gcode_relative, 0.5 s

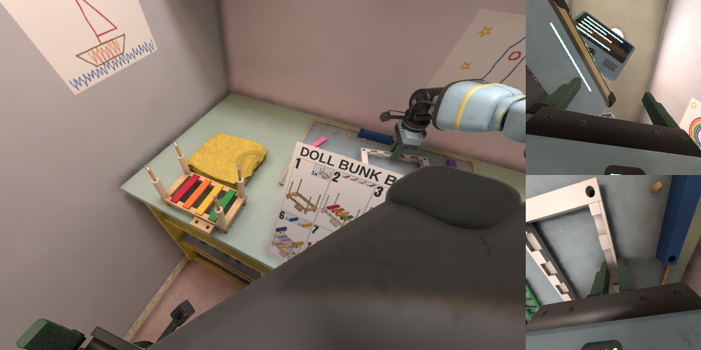R 391 -707 28, 0 0 -100, 73 -69 0, 15. L 225 92 305, 0 -20 98, 77 63 13, 110. Base. Head -30 50. Camera 160 -39 551, 56 -32 -77, -50 -87 0

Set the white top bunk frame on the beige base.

T1 G91 G1 X44.1 Y60.4 Z72.9 A0.1 B0.2 C-1.3 S0.0
